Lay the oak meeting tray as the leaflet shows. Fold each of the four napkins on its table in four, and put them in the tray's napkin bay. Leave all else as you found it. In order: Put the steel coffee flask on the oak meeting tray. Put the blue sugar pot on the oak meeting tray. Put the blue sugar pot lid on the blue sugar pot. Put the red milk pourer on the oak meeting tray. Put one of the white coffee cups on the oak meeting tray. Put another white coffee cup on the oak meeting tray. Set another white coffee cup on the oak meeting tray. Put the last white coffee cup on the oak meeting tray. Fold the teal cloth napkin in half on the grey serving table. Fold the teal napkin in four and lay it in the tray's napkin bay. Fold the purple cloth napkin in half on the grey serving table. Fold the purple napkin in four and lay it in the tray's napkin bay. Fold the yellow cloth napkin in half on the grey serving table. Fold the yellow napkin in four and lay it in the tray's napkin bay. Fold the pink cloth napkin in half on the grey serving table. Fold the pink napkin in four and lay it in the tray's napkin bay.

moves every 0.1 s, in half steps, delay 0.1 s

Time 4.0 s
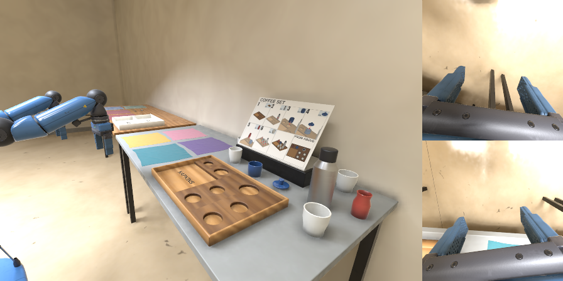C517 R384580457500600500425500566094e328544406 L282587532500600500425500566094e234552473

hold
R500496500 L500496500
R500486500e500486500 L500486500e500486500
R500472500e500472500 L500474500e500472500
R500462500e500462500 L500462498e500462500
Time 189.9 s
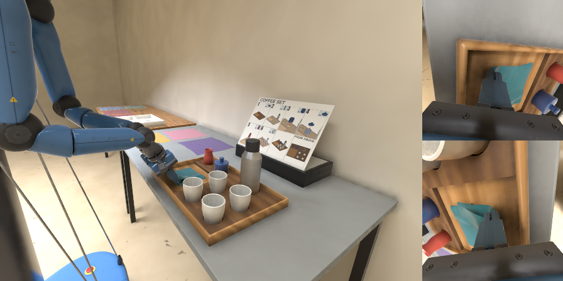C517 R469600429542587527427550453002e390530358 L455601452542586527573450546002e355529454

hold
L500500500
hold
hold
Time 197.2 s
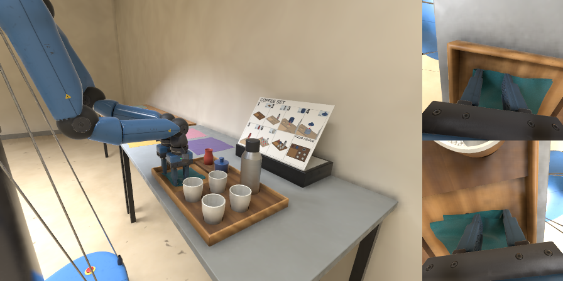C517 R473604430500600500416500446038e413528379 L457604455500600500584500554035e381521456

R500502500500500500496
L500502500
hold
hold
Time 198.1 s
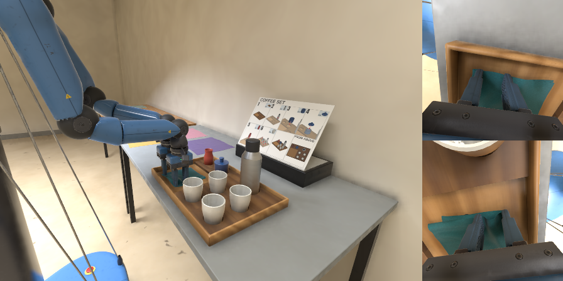C517 R473603430500600500416500446034e413528379 L457603455500600500584500554035e380521456

R500456500 L500456500
R500442500 L498442500
R500432500 L498432500
R501424504 L501424506
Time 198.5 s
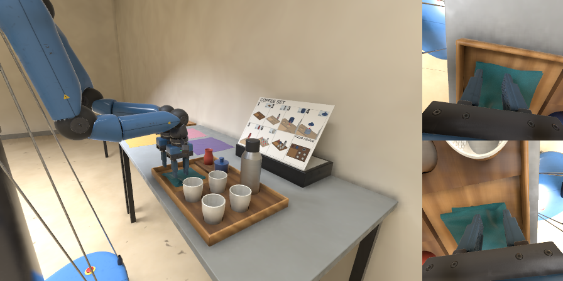C517 R473592430501600500416500446037e412529378 L457592455500600500584500554035e378522457

R504420511 L503420516
R511422524 L505422534
R518428535 L507426550
R524438546 L510438565
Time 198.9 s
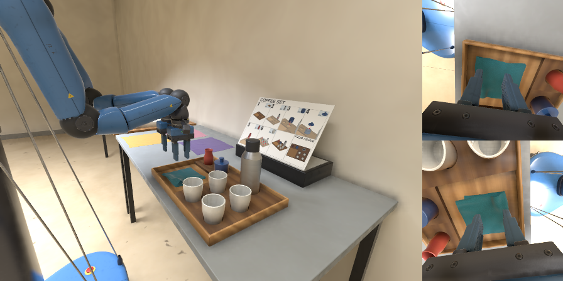C517 R475575434501600500416501446037e414528381 L458575460500600500584500554035e377522458

R526446554 L513448579500500500503
R529452557 L512454585
R531456559 L512454585
R529456559 L512456585
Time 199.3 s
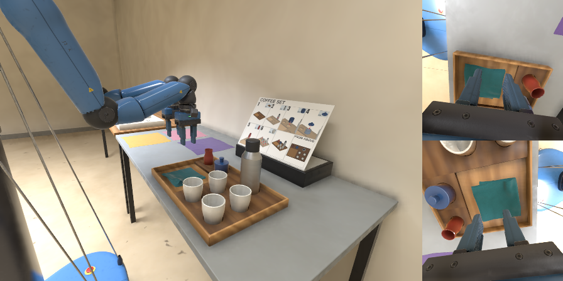C517 R481563446500600500416500446037e423524391 L460563478501600499584500554038e382520464

R529456559500500500503 L513456587
R529456559 L513456587
R529456559 L512458585
R529456559 L512458585
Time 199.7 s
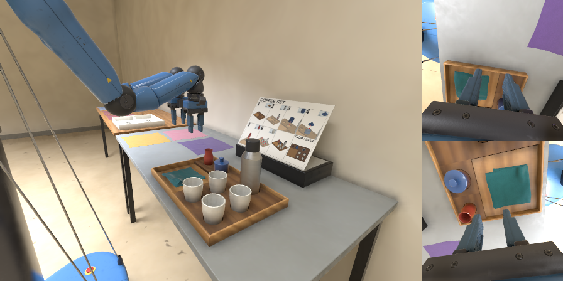C517 R487554459500600499416500446037e433516402 L463554497501600499584500554038e388515472

R529458559 L512458585
R528460553 L510460578
R525464548 L509464570
R519470539 L508470558
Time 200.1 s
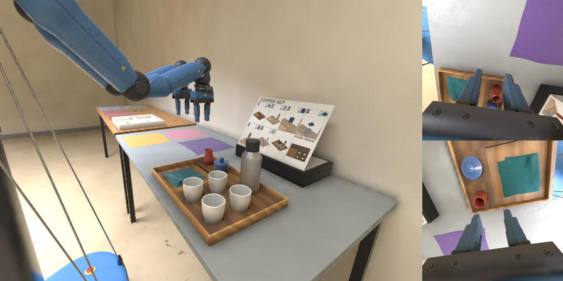C517 R494544473500600499416500446040e442503415 L466544517500600499584500554038e396506484

R515476532 L506474546
R511482522 L505480534
R507486515 L503488524
R504492507 L501494512
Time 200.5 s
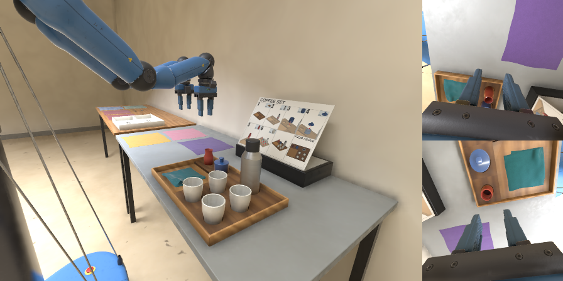C517 R497540478500600499416500446040e445498419 L467540525500600499584500554038e398502488

hold
hold
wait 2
R500500500 L502500498
L501500496
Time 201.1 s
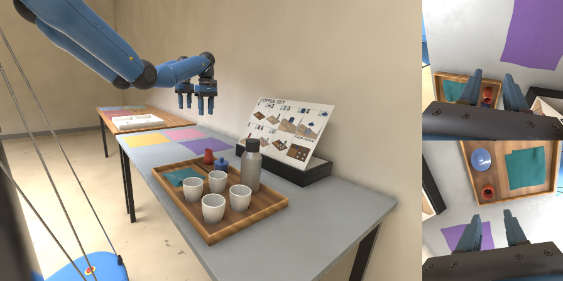C517 R497539479500600500416500446040e445497420 L467539525500600500584500554038e399501489

hold
hold
hold
B501501500
B504504500
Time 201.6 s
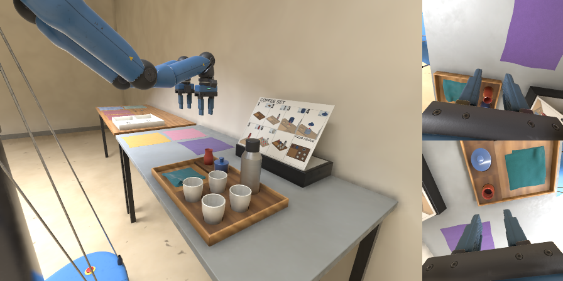C517 R497539479500600500416500446040e445497420 L467539525500600500584500554038e399501489

B508508500
B512512500
B516516500
B519520500
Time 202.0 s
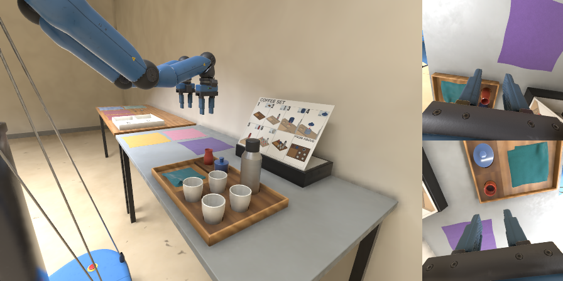C517 R498539484500600500416500446040e446497424 L468539530500600500584500554038e400501493

B522523499
B525525499
B527527499
B528529500
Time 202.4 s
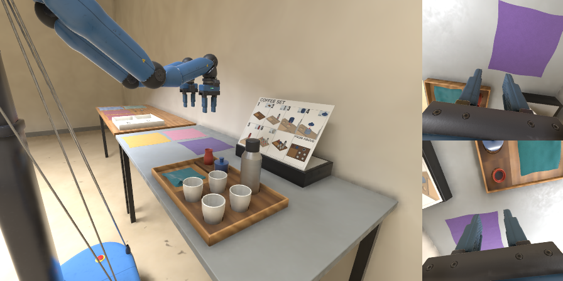C517 R502539500500600500416500446040e450497442 L472539547500600500585500553038e404501511

B528530500
L498500502 B529530499
B529529499
B528529500
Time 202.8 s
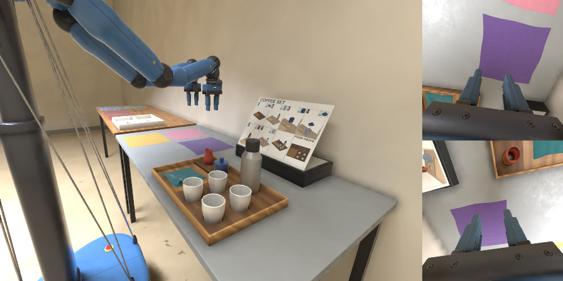C517 R506540519500600500416500446040e454497460 L476540565500600500585500553038e407501529

B527527500
B525525499
B522522499
B519520500
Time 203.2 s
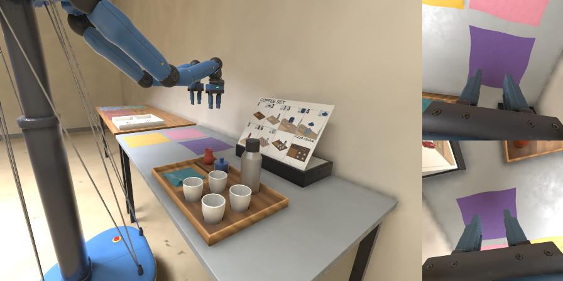C517 R509540532500600499416500446040e456497472 L479540579500600500585500553038e410501541

B516517500
B512513500
B508508500
B505504500
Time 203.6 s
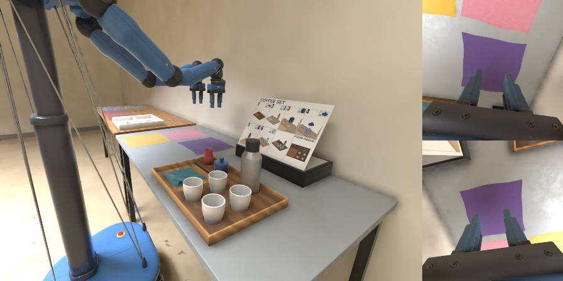C517 R510540542500600499416500446040e458497482 L481540588500600499585500553038e412501551

hold
hold
hold
hold
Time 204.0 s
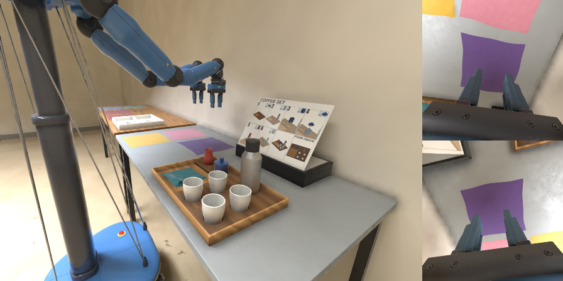C517 R511539542500600500416500446040e459497484 L481539588500600500585500553038e412501553

hold
hold
hold
hold
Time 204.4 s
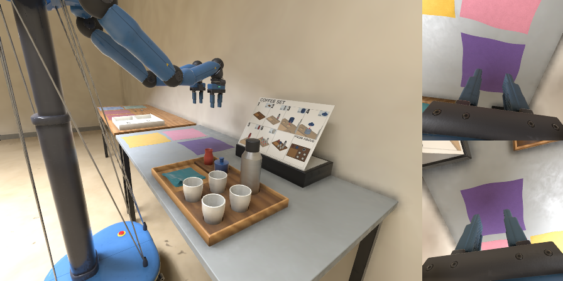C517 R511540542500600500416500446040e459497484 L481540589500600500585500553038e412501553

hold
hold
R500506500e500506500 L500506500e500506500
R500516500e500518500 L500518500e500518500
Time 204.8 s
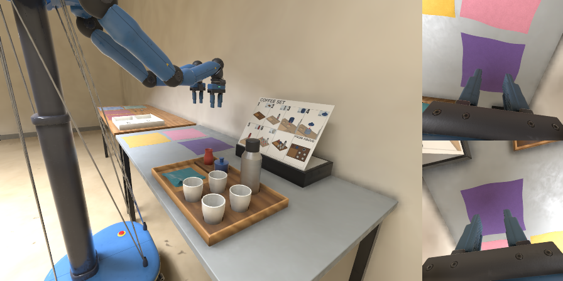C517 R511540542500600500416500446040e459497484 L481540589501600500585500553038e412502553

R500528500e500530500 L498528500e500530500
R500540500e500538500 L500538500e500538500
R500550500e498542498 L500548500e498542500
R500548500e498542498 L500548500e498542498
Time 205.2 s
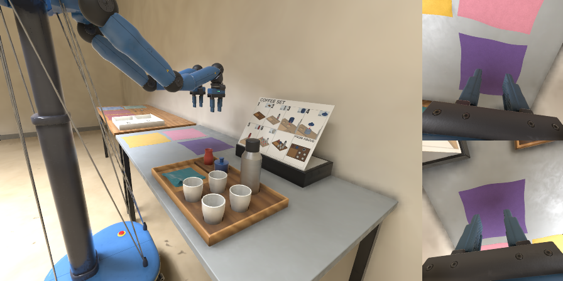C517 R511549542500600500416500446040e458505484 L481549589500600500585500553038e412510553

R498544498e500542500 L500544500e500542500
R498540498e500542500 L500540500e500542500
R498538500e500540500 L500538498e500542500
R500538500e500540500 L500538498e500540500
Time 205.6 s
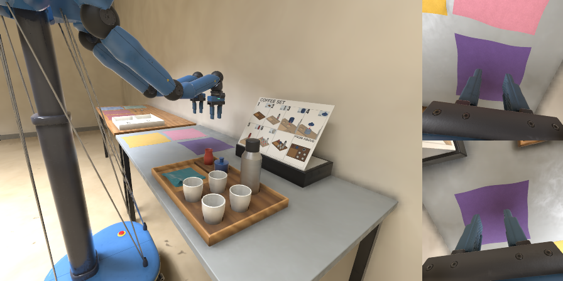C517 R511558542500600500416500446040e458514484 L481558589500600500585500553038e412519553

R500540500e500540500 L500540500e500540500
R500540500e500540500 L500540500e500540500
R500538500e500540500 L498538500e500540500
R500538500e500540500 L498536500e500540500
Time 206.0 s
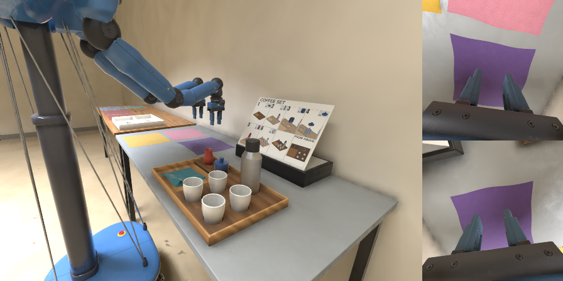C517 R511568542500600500416500446040e458523484 L481568589500600500585500553038e412528553

R500538498e500540500 L500538500e500540500
R500540498e500540500 L500540500e500540500
R500538500e500540500 L500538498e500540500
R500536500e500540500 L500536500e500540500
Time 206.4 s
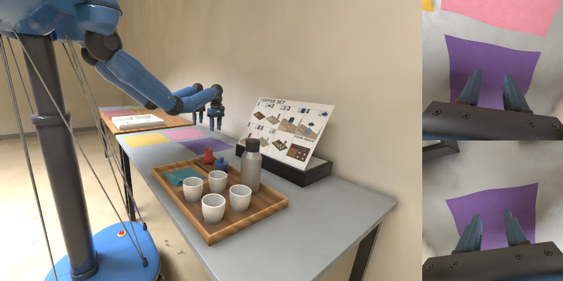C517 R511576542500600500416500446040e458532484 L481576589500600500585500553038e412537553

R498528500e500538502 L500530500e502538502
R498518500e500528502 L500518500e502528502
hold
hold
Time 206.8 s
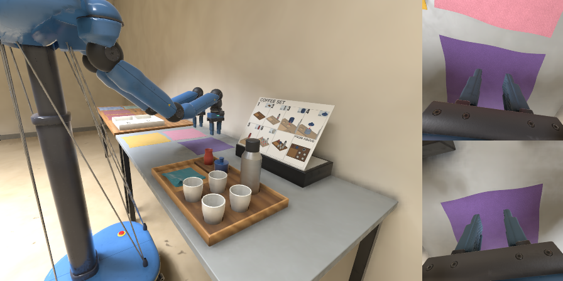C517 R511581542500600500416500446040e459538484 L481581589500600500585500553038e412542553

L498500498
hold
hold
R500510500 L500510500
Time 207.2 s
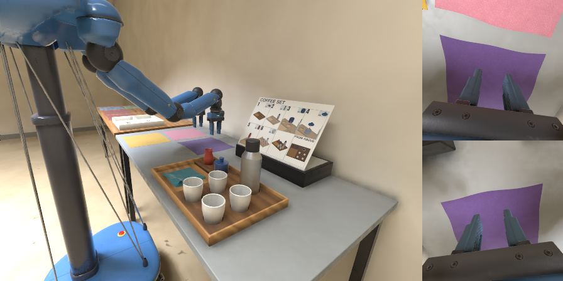C517 R511581542500600500416500446040e459538484 L481581589500600500585500553038e412543553

R500522500 L500522502
R500534502 L498534502
R501544504500498500500 L498544502500498500500
R503554503 L501554504
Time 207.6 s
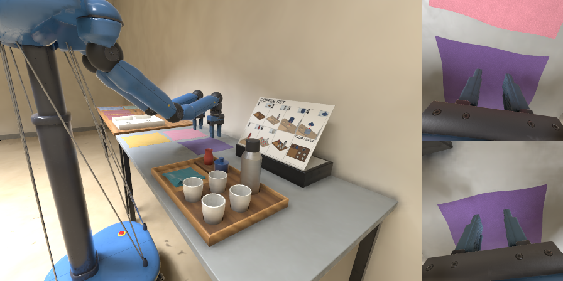C517 R511586543500600500416500446040e458539484 L481586589500600500585500553038e412543553

R503558503 L501558504
R501550504 L499550504
R500540502 L498540502
R500530500 L498530500
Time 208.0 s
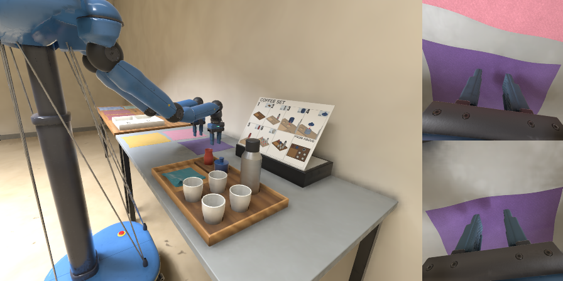C517 R511599544500600499416500446040e458538484 L481599590500600500584500554038e411544552

R500524500 L498524500
R500522500500498500500 L500522500
R500522500 L500522500500498500500
R500522500 L500522500
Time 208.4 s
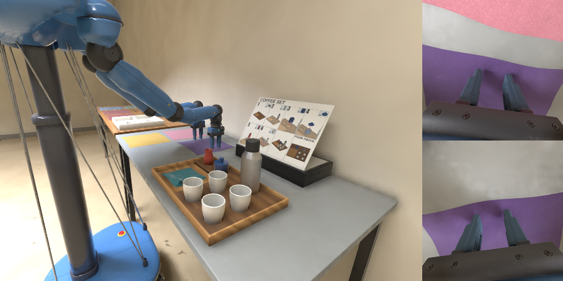C517 R511604543500600499417500445040e459538484 L481604590500600500584500554038e410545552

R500518500 L500518500
R500508500 L500510498
hold
hold
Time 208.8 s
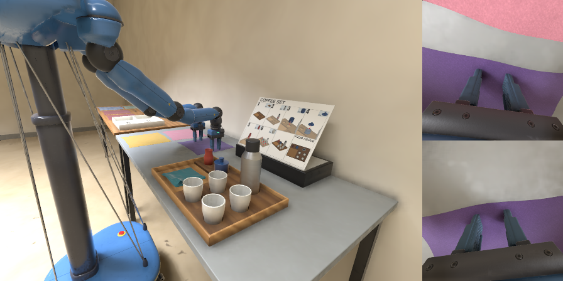C517 R511607544500600500417500445040e459537484 L481607590500600500584500555038e410544552

R500502500 L500502500
R500502500500500500490 L500502500500500500490
R500502500500500500490 L500502500500500500490
R500504500500500500490 L500504500500500500490
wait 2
R500504500500500500497 L500504500500500500497
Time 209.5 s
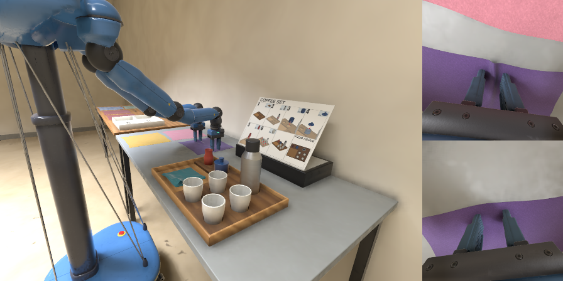C517 R511607544500600500417500445030e459537485 L481607590500600500584500555029e411544552

hold
hold
L500504500500500500508
hold
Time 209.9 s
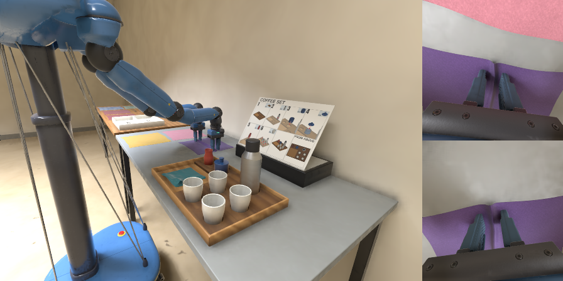C517 R511607543500600500417500445030e459537484 L481607590500600500584500555026e411544552

R500504500500500500490 L500504500500500500490
R500504500500500500490 L500504500500500500490
R500504500500500500497 L500504500500500500490
hold
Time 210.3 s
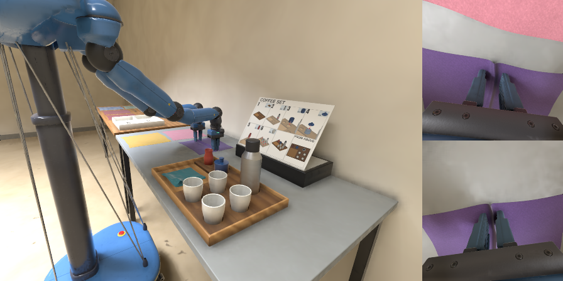C517 R511607544500600500417500445017e459537484 L481607590500600500584500555021e411544552

L500504500500500500497
hold
hold
L500504500498500500507
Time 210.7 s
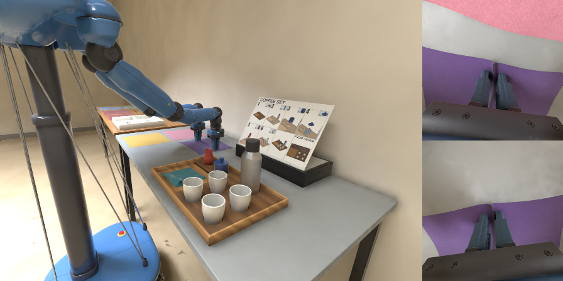C517 R511607544500600500417500445014e459537484 L481607590500600500584500555016e411544552

hold
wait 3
R500504500500500500493 L500504500500500500493
R500504500500500500493 L500504500500500500493
R500504500500500500493 L500504500500500500493
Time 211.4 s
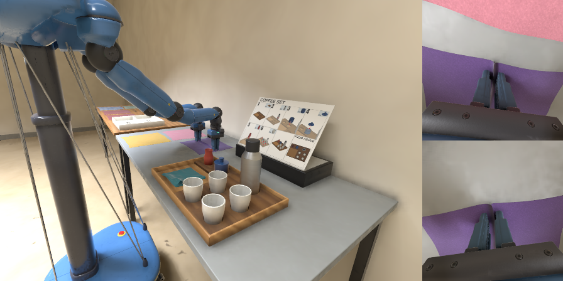C517 R511607544500600500417500445014e459537484 L481607590500600500584500555013e411544552

hold
hold
R500504500500500500495 L500504500500500500495
hold
hold
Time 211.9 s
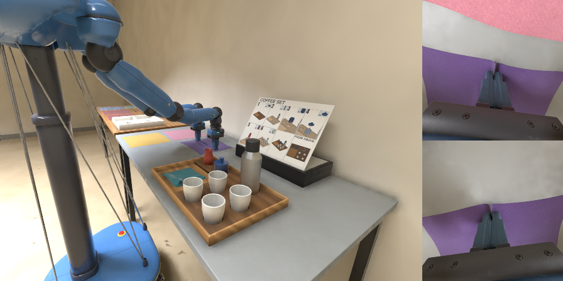C517 R511607543501600500417500445004e459538484 L481607590500600500584500555003e411544552

hold
hold
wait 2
R500500500 L500500500
R500492500e502486502 L500492500e498490500
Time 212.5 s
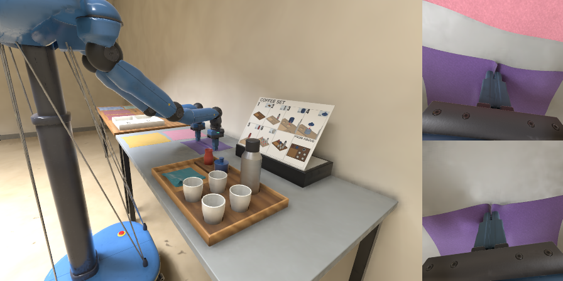C517 R511607544501600500417500445002e459538484 L481607590500600500584500555002e411544552

R500478500e502470502 L500478500e498474500
R500462500e502458502 L500462500e500462500
R500452498e500458500 L498452498e500458500
R500442498e500458500 L498442498e500458500
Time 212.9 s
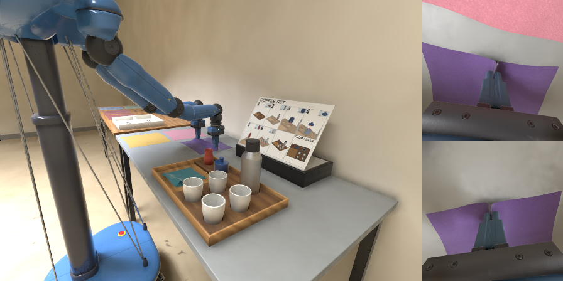C517 R512599544500600500417500445002e459530484 L481599590500600500584500555002e410537552

R500446500e500458500 L500446498e500458500
R500456500e500458502 L500456500e500458500
R500462500e500458500 L500462500e500458500
R498460500e500458500 L500460500e500458500
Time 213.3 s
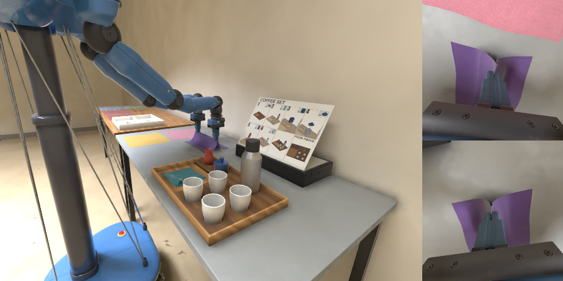C517 R512590544500600500417500445002e459523484 L481590590500600500584500555002e410530552

R498460500e500458502 L500460500e500458500
R500460500e500458502 L500460500e500460500
R500460498e500460500 L498460500e500460500
R500458498e500458500 L498458500e500460500
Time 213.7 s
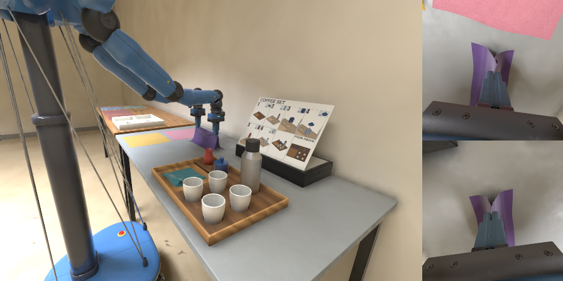C517 R511580544500600500417500445002e459512484 L481580590500600500584500555002e410519552

R500456500e500458500 L500456498e500458500
R500458500e500458502 L500458498e500458500
R500462500e500456502 L500462500e500458500
R498472500e502456502 L500472500e500458502
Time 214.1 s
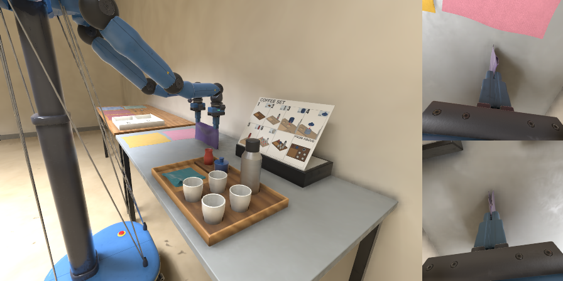C517 R512571544500600500417500445002e459502484 L481570590500600500584500555002e410509552

R498484500e500472502 L500484500e500474500
R500494500
hold
L500498500
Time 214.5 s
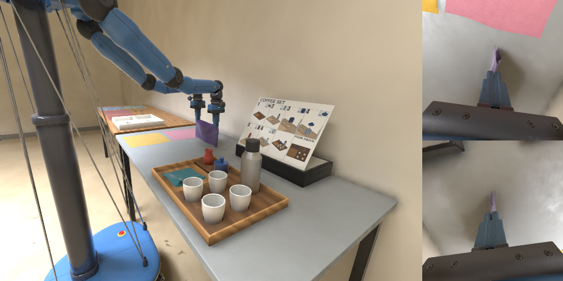C517 R511569544500600500417500445002e459499484 L481569590500600500584500555002e410506552

hold
hold
hold
hold
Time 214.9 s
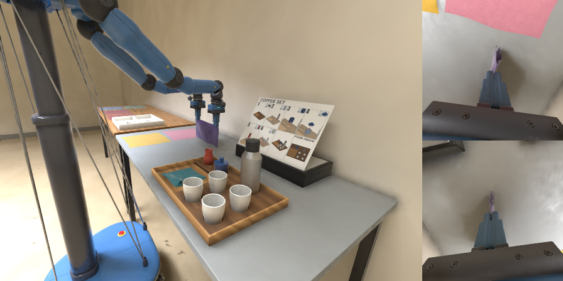C517 R511569544500600500417500445002e459499484 L481569590500600500584500555002e410506552

hold
hold
hold
hold
hold
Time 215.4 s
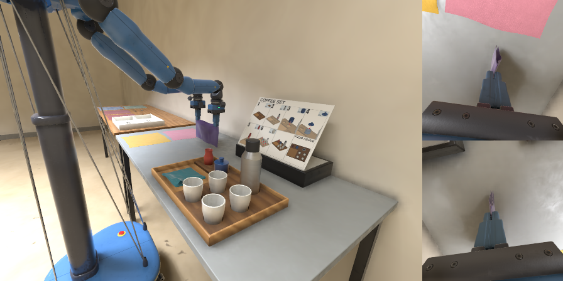C517 R512569544500600500417500445002e459499484 L481569590500600500584500555002e410506552

hold
hold
R497498503500496500500 L489500498500496500500
R493498506500492500500 L479500496500492498500
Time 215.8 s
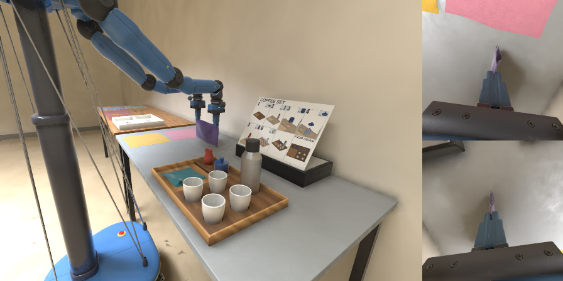C517 R511569544500600500417500445002e459499484 L481569590500600500584500555002e410506552

R490500510502486498500 L466500493502486498500
R485500516503480497500 L455498491502480498500
R479498519503474497500 L444500487502474498500
R478500521503470495500 L437500485503470497500
